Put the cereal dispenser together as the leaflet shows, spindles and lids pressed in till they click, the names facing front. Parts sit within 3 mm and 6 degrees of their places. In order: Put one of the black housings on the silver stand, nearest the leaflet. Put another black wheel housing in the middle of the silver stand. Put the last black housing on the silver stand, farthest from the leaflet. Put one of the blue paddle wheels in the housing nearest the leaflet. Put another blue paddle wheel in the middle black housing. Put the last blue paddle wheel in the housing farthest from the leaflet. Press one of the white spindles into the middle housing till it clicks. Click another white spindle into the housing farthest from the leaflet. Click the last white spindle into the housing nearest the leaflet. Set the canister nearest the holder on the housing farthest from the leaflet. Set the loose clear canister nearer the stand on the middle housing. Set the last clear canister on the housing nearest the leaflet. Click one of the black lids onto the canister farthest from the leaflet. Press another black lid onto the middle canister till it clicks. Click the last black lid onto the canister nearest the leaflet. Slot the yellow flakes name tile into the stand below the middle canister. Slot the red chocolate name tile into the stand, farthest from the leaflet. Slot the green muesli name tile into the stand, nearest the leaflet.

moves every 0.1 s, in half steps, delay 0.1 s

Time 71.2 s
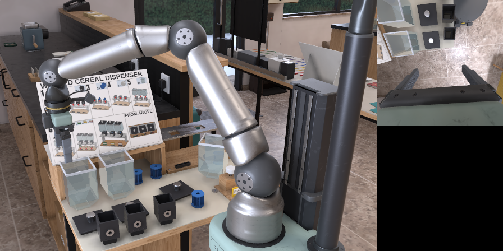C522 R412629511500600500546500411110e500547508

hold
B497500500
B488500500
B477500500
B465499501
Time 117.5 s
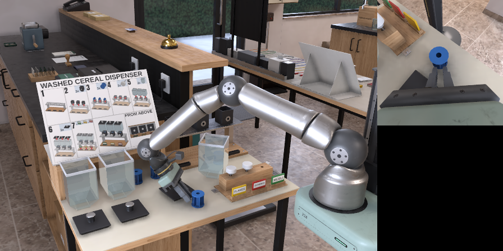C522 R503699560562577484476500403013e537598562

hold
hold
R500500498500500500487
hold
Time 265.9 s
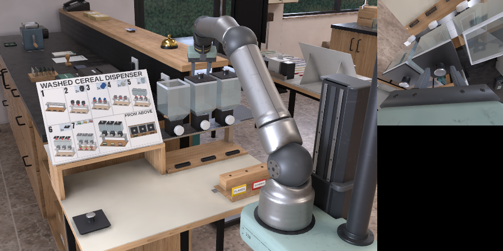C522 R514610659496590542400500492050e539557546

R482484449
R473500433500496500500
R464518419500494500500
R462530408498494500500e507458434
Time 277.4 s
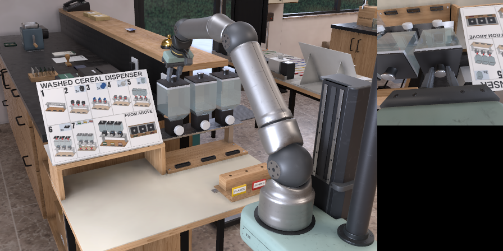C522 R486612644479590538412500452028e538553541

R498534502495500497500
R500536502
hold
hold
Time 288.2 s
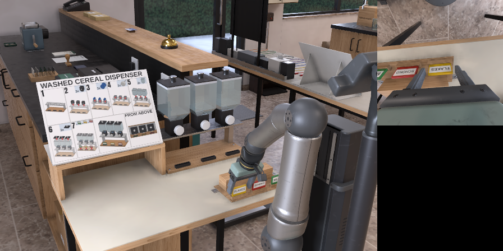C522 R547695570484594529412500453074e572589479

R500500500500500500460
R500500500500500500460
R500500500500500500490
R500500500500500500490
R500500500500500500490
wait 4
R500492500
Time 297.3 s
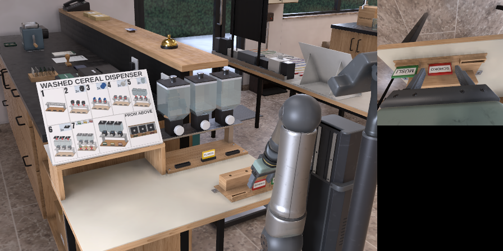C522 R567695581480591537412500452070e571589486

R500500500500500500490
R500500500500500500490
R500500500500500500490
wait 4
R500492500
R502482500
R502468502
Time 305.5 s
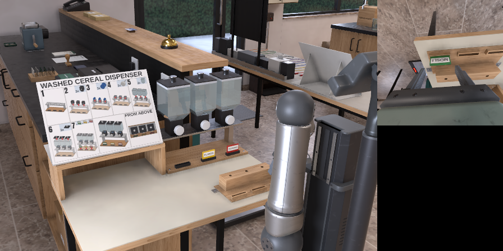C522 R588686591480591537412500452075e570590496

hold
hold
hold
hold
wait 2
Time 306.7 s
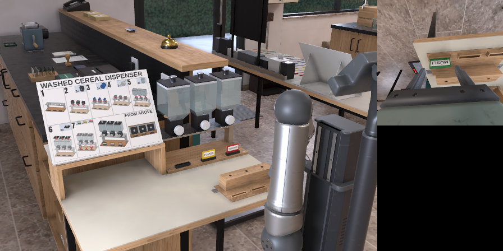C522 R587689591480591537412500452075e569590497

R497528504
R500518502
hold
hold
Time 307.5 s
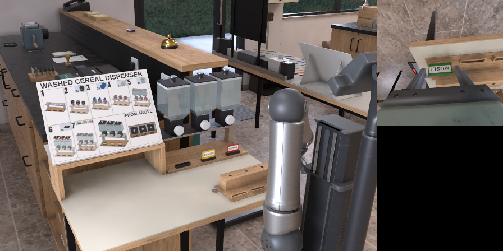C522 R587695592480590537412500453059e566591502

R500500500500500500490
R500500500500500500490
R500500500500500500490
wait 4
R500492500
R500482500
R498470502
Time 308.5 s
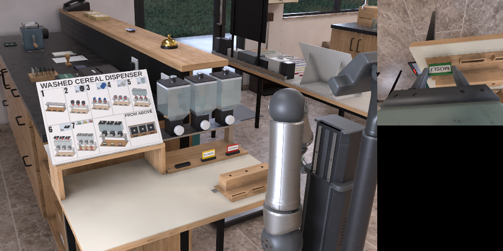C522 R587694592480590537412500453059e567590502

R491462502
R476456507
R458456516502498500500
R436462524
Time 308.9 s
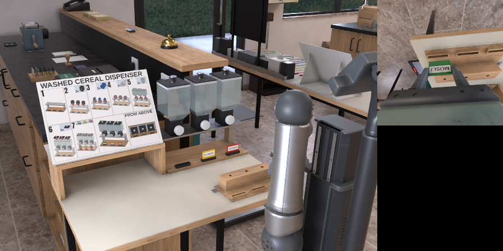C522 R584686593480590538412500453059e570590496

R418470530504500501500
R408480532506500499500
R405486534506500499500
R401494535506500501500
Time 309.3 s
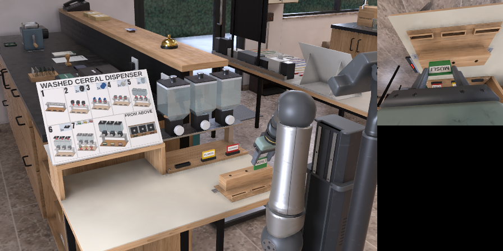C522 R568679599480589540412501453059e570589494

R401500537506500501500
R401500535506500501500
R401502535504500501500
R401502535506500501500
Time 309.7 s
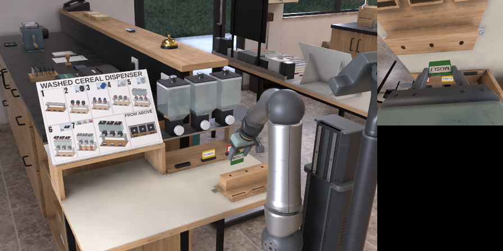C522 R546679607480588543412503453059e563590499

R401502535506500501500
R403502535506500501500
R403508535504500499500
R403512533506500499500
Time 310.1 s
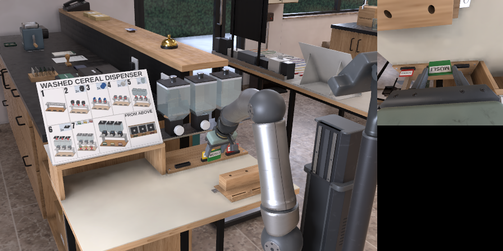C522 R524679615480586547412504453059e552593506

R405518534
R416522530504500501500
R427524526504500501500
R445518519504498501500
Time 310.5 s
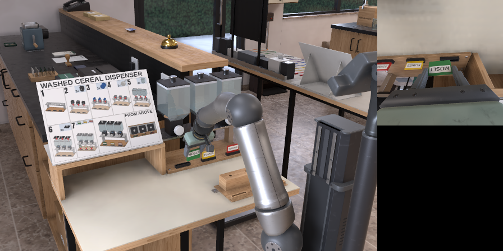C522 R504683622480585549412506454059e538598513

R467512514
R487504505502500500500
hold
hold
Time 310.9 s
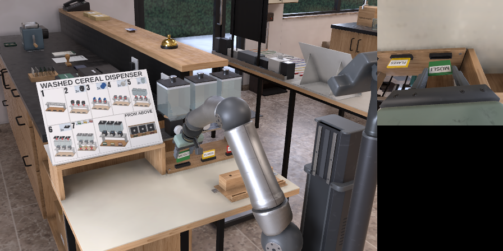C522 R496686625480584551412507453059e532601516

R500500500
hold
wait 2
R500508500500500502500
R498516500502502502500
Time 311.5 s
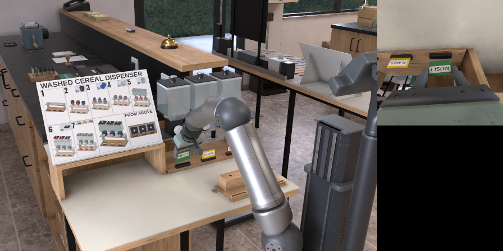C522 R496686625480584551412507453059e532601516

R500518502
R498512500500500500500
R499506496
R497504493
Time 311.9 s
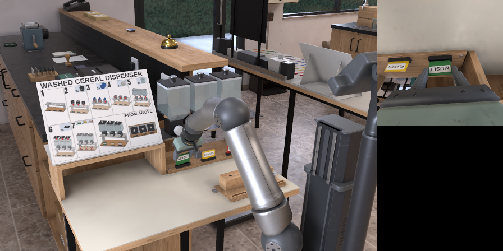C522 R496689625479583551411506454059e532602517

R498508500492500500500
R499512504482498500500
R499516506478498499500
R501516506480500500500
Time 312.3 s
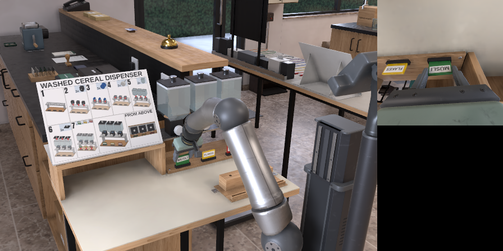C522 R495691625479586546412503453059e531603519

hold
R500502502498500500500
hold
hold
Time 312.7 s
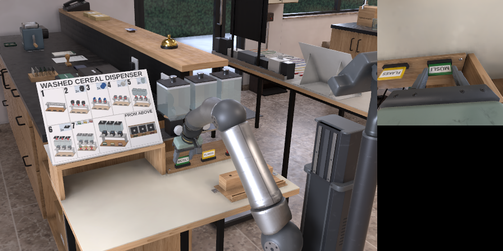C522 R495693626479590538412499453059e530605524

R500500500500500500513
hold
hold
hold
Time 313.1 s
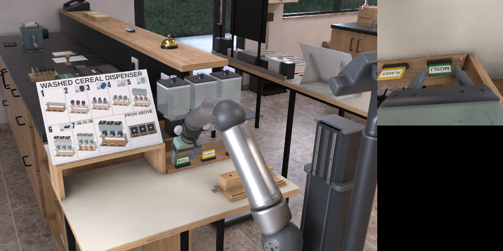C522 R495693626479590538412499453072e530605524

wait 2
R502492498
R503482495
R507468487
R513456478
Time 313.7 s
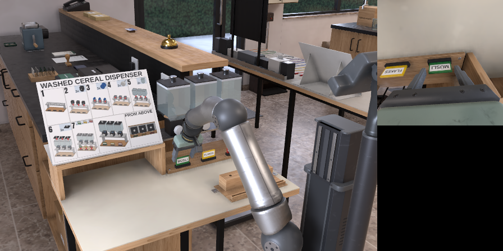C522 R496690625479590538412499453072e531604523

R522444464
R527440450
R530446445
R529456449498500500538
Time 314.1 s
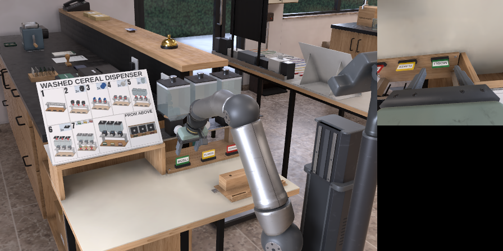C522 R501678616479590538412499453072e538598514

R522468462
R513480476
R505490487
hold
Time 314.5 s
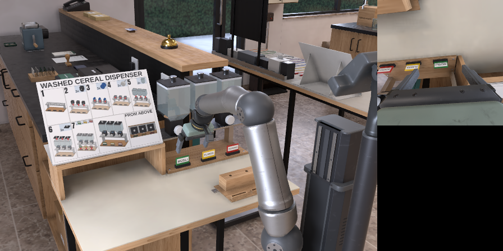C522 R505672609479590537412499453110e546594505

hold
hold
hold
hold
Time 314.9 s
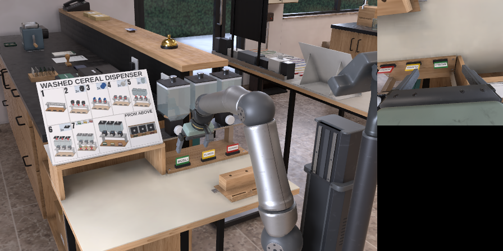C522 R505671609479590537412499453110e546593505

hold
hold
hold
hold
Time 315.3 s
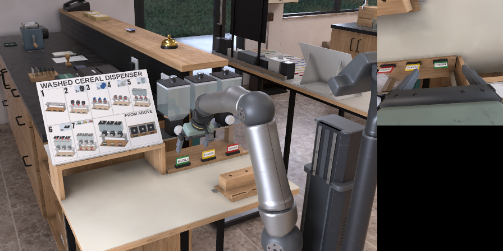C522 R505671609479590537412499453110e546593505

done
